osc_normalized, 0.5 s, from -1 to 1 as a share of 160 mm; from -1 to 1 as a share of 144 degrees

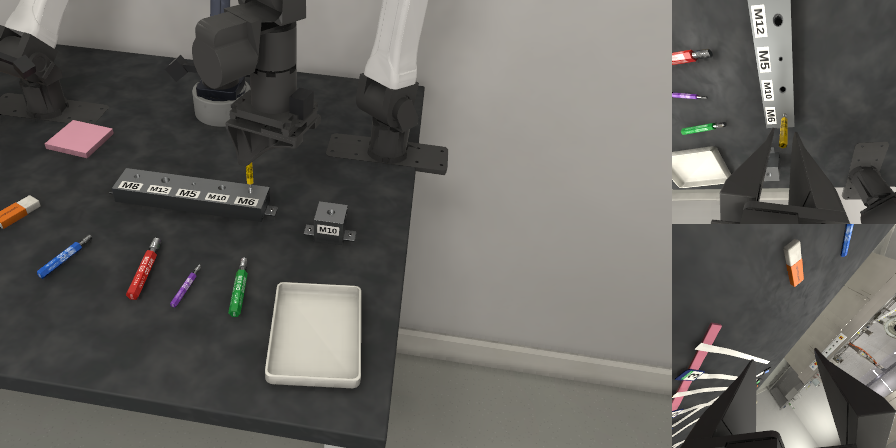R 292 -302 106, 75 3 -66, 43 74 53, 75. L 240 115 91, 3 1 -100, -96 27 -2, 25. Camera 916 328 585, -74 -9 -66, -16 99 4

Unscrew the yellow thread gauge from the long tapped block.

[0.000, 0.000, 0.000, 0.000, 0.000, 0.000, -1.00, -0.013, 0.028, -0.009, 0.011, 0.005, -0.371, 0.34]
